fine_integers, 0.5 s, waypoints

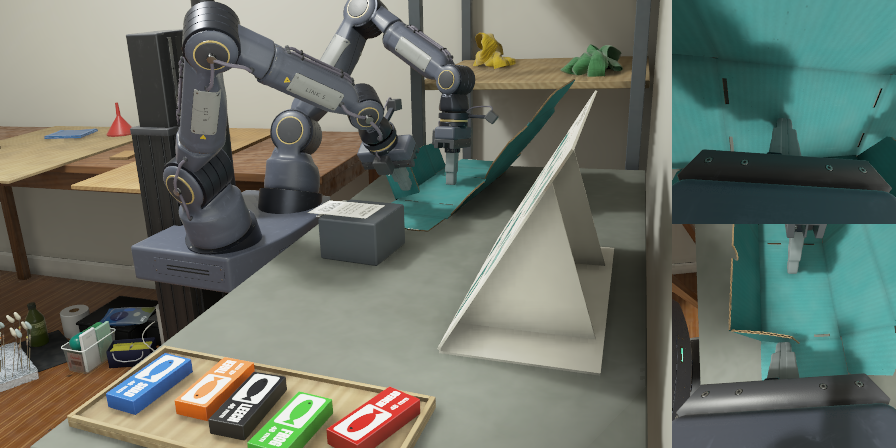R 419 22 850, 13 56 -81, 99 -6 12, 0. L 463 197 815, 0 -17 -99, -6 -98 17, 0. Base. Camera 942 -1290 1237, -44 84 -31, 89 45 -6
41910,2185,85010,-19384,-19035,-7331,0,46258,19741,81489,29674,-891,10,0,0,0,0

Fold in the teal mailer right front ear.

40160,9043,83988,-19418,-19240,-7819,0,46082,19721,80258,29643,-941,-110,38,-9,16,2
